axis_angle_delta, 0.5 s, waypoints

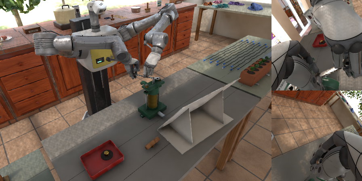R 521 -45 201, 15 8 -98, -44 90 0, 0, tips 18 46 132, 25 59 134, 7 57 133, -11 46 60. L 589 -7 216, -11 -18 -98, -51 85 -10, 2, tips 17 -37 123, 19 -61 123, 7 -49 68, -11 -47 61. Base. Camera 1269 -652 765, -63 53 -57, 65 76 -3

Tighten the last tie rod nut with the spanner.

right position: 0.0 0.0 0.0; thumb: -0.1 -0.1 0.1; index: 0.0 0.1 0.0; middle: 0.0 0.2 0.2; ring: 0.0 -0.1 0.3
left position: 0.0 -0.1 -0.1; gripper: 1.1; thumb: -0.1 0.6 -0.1; index: -0.1 -0.7 0.0; middle: 0.0 0.1 0.6; ring: 0.0 0.1 0.5
base: 0.0 0.0 0.0
